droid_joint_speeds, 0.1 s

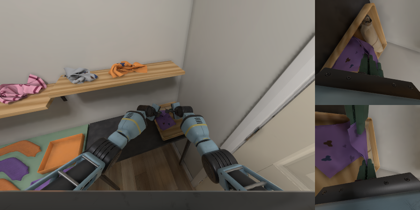R joints 50 -3 -14 51 17 -42 -103, 698 -106 95, 71 28 -65, 61 22 76, 3. L joints 58 -7 -30 39 34 -40 67, 673 -17 91, 57 -46 -68, 53 -44 73, 3. Torso joints 508. Base. Head 0 42. Camera 110 0 680, 74 0 -67, 0 -100 0

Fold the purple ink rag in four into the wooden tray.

[-0.17, 0.04, -0.01, 0.21, -0.03, -0.15, 0.05, 0.97, -0.19, 0.04, -0.05, 0.26, -0.13, -0.09, 0.11, 0.97, 0.000, 0.000, 0.000, 0.00, 0.00, 0.00]
